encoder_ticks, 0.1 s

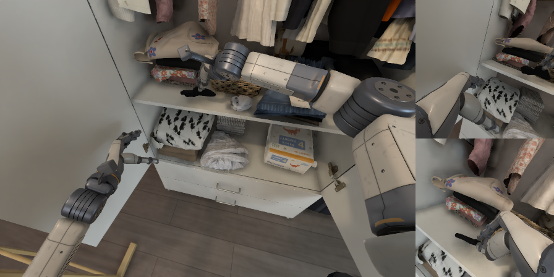R joints 93 28 -89 85 -132 55 -101, 624 -24 930, 30 30 -91, 95 -8 29, 0, tips 16 28 124, 23 44 124, 7 43 124, -10 43 56, -22 42 51. L joints -15 34 -4 131 8 -36 82, 454 165 818, 58 -61 -53, -80 -53 -27, 96, tips 15 12 123, 21 -106 124, 4 -106 125, -13 -107 122, -28 -104 102. Torso joints 442. Camera 118 -6 1231, 65 -5 -76, -8 -100 0
3108,2368,1039,3011,545,2671,897,0,16,28,124,23,44,124,7,43,124,-10,43,56,-22,42,51,1875,2438,2005,3533,2135,1644,2981,96,15,12,123,21,-106,124,4,-106,125,-13,-107,122,-28,-104,102,442

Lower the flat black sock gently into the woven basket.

3108,2368,1039,3011,545,2671,897,0,17,44,120,20,37,121,5,37,120,-10,44,55,-22,42,51,1875,2438,2005,3533,2135,1644,2981,96,15,12,123,21,-106,124,4,-106,125,-13,-107,122,-28,-104,102,442
